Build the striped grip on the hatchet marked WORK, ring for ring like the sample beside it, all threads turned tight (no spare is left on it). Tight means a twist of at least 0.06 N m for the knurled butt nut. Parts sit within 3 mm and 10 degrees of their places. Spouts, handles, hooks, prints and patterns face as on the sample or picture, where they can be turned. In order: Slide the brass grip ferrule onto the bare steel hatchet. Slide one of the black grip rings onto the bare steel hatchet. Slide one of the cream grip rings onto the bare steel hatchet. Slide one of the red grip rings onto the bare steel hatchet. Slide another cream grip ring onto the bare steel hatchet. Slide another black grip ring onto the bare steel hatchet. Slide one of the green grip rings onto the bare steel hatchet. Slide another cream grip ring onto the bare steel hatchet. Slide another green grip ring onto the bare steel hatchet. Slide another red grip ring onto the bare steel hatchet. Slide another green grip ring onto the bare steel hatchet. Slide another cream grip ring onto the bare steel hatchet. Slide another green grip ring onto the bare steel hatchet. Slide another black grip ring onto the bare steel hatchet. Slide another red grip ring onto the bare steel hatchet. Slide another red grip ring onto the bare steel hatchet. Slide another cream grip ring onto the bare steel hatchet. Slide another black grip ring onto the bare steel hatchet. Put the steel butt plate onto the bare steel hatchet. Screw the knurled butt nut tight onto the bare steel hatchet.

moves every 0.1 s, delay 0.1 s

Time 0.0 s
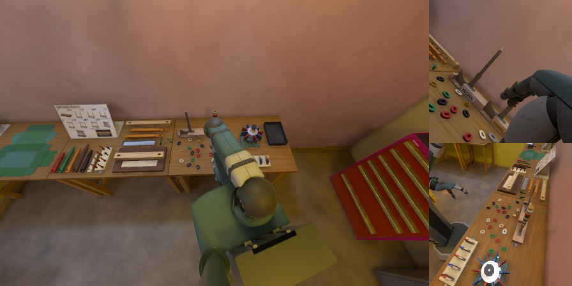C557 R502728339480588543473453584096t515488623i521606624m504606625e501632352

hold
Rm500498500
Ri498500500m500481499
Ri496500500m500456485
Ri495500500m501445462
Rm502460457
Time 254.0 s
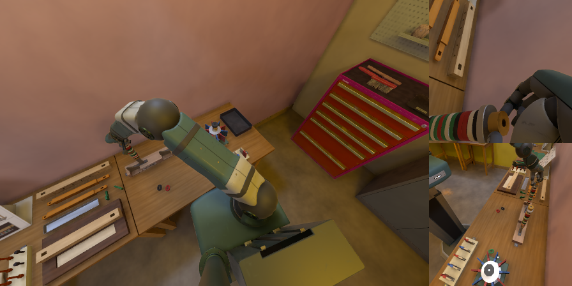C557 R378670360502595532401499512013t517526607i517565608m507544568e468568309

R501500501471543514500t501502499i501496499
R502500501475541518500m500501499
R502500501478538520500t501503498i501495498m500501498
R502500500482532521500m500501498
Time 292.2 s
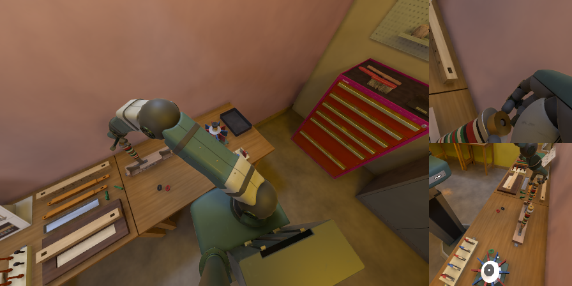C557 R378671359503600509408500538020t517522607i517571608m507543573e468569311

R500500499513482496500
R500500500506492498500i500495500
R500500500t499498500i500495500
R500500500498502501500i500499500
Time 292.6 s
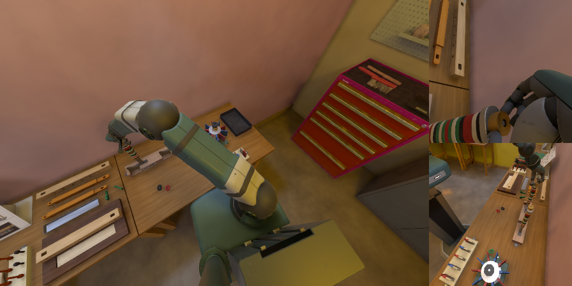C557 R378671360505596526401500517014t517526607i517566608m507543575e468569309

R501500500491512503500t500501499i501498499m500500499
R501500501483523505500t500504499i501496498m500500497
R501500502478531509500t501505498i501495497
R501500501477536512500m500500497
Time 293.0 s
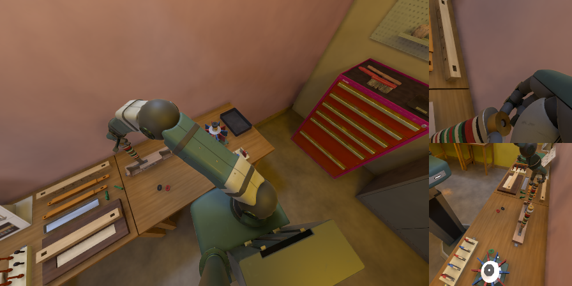C557 R378671359503600509408500539013t517526606i518564607m507543573e468569310

R502500500477537516500t501505498i501494498m500500497
R502500501479536520500m500500497
R502500500482532521500m500500497
R501501500486525519500m500500497
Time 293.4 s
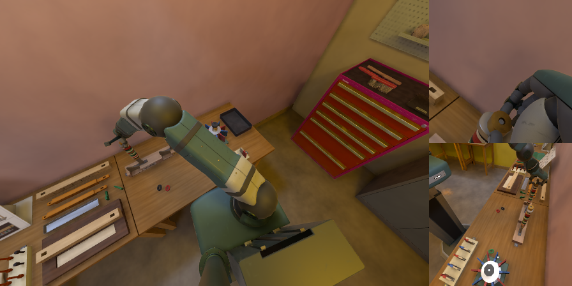C557 R378671358475595482440499580012t517527606i518565608m507543569e469568311

R501500500492514512500
R500500500m500500497
R499500500500501501500
R500500500
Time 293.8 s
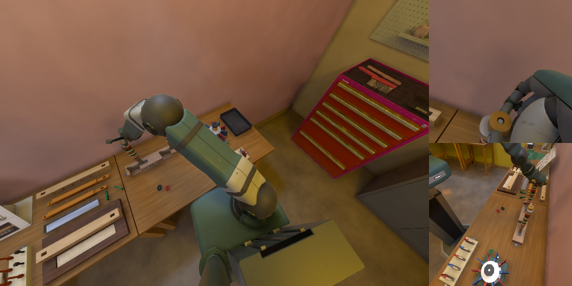C557 R377671358458588479455500589012t517528606i518565608m507543565e470567311

Rm500501498
Rt500503499i500495498m500501499
R500500500500500500500t500501500i500498500
R499500500500499499500t500499500i500501500m500499501
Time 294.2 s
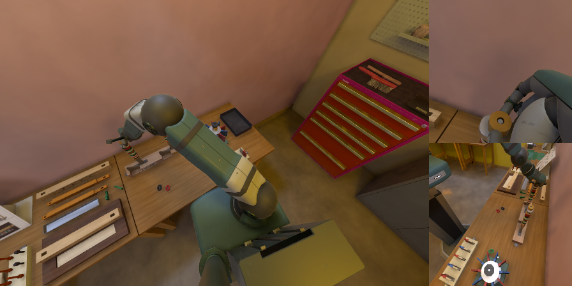C557 R377671358458588479455500590012t517528606i517565608m507544564e470567311

R499500500505491492500t499496501i500503500
R499500500510481485500t499495500i500505500
R498499500516473480500t499496500i500504500
R498499500519467479500t500498499m500500501
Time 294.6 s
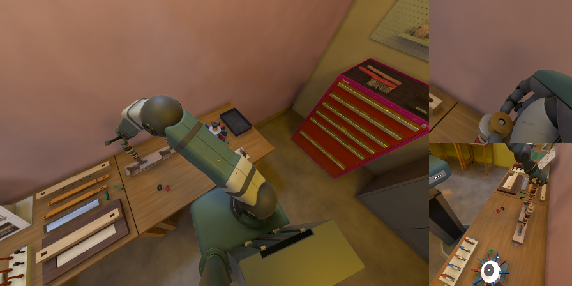C557 R377671358475595482440499580018t517523607i517569608m507543565e470567311

R499499499522463481500m500500505
R499499499524462485500m500500506
R499499499523466489500i499501499m500500506
R500500498520472493500t501505500i500494499m499501506
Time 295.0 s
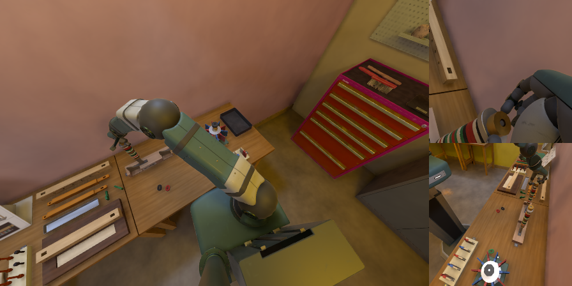C557 R378671359502600505410499544020t517522606i517571608m507543569e468569311

R500500499513482496500i500495500
R500499500506492498500i500495500
R500500500t500502500i501495500
R500500500498502501500t499497500i500497500
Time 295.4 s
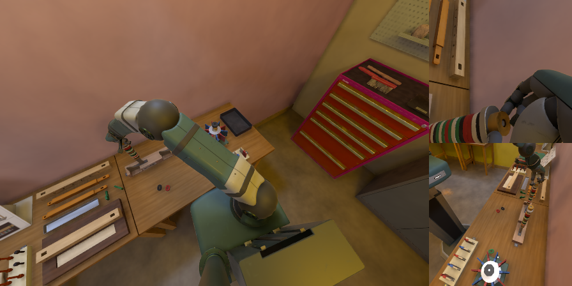C557 R378671360505596526401500517014t518526606i517566608m506544574e468569309

R501500500491512503500t499499500i500498499m500500499
R501500501483523505500t500503499i500497498m500500497
R501500502478531509500t500505498i501495497
R501500502477536512500m500500497
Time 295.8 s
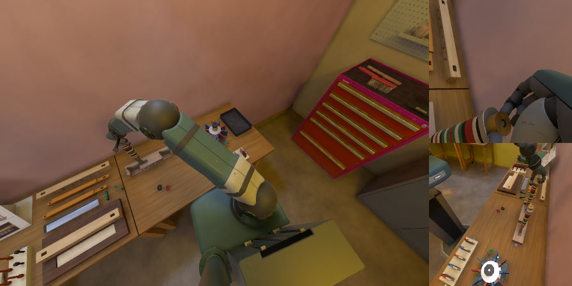C557 R378671359503600509408500539013t517526606i518564607m506544572e468569310

R502500500477537516500t500505499i501493498m500500497
R502500500479536520500m500500497
R502501500482531521500m500500497
R501501500486525519500m501500497
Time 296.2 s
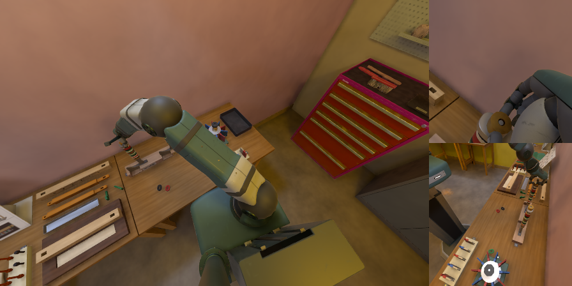C557 R378671358480597484436499576012t516527607i517565608m506544569e469568311

R501501500492514512500
R500501500497505505500t501505497m500500497
hold
hold
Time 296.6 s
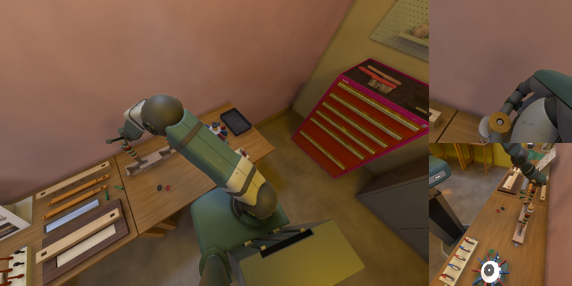C557 R377671358458588479456500590012t516527607i517565608m506544565e470567311

R500501499500500500500t501504498i501495498m500501499
R499501499500499499500t500501499i500498499m501500500
R499500500505491492500t500499500i500501500m500500501
R498500500510481484500t499496500i499503500
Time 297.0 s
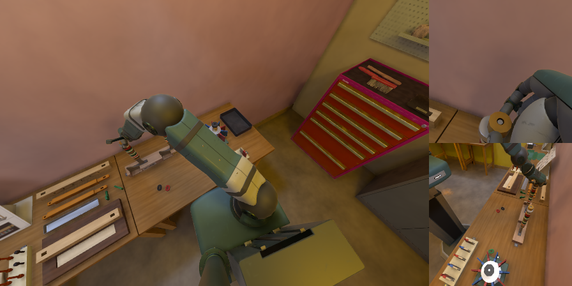C557 R377671358459589479454500589013t517527607i517565608m507544564e470567311

R498499500516472480500t499494501i499505500
R498499500519466479500t499494501i499506500m500499504
R499499499522463482500t500499499m500500506
R499499499523463485500i500501500m500500506
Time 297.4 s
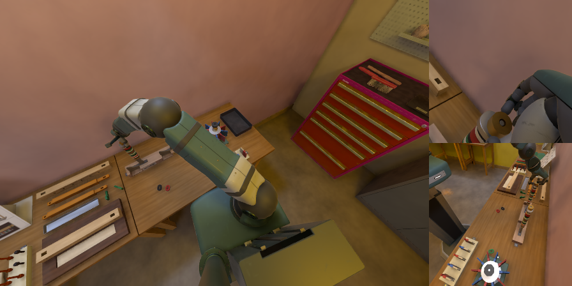C557 R378672359494600493421500562022t516521608i517571608m506543567e469569311

R499499499522466489500t501502499m500500505
R499499498520472493500t501505500i501494500m500500504
R500500499513482497500t501505500
R500500500506492499500i501494500
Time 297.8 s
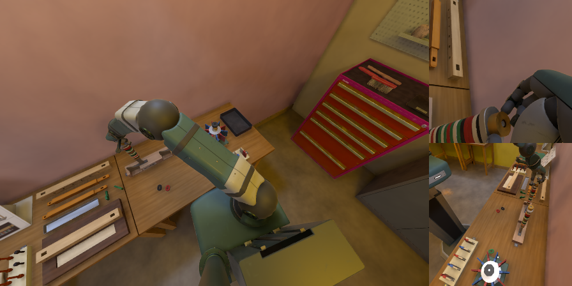C557 R378671359505597523402500521017t517524607i517568608m506543574e468569310

Rt500498500i501494500
R501500500498502500500t500498499i500498499
R501500500491512502500t500501499i500498498m500500498
R501500501483522505500t500505498i500497497m500500497
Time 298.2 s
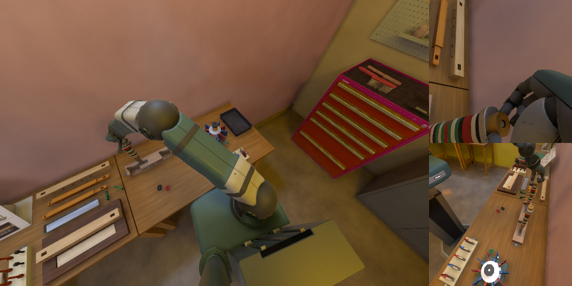C557 R378671360505597525402500518015t517524607i518564608m506544574e468569309

R501500502479531509500t500504499m500500497
R501500501477536513500m500500497
R502500500477537516500i501495498m500500497
R502500501479536519500m500500497
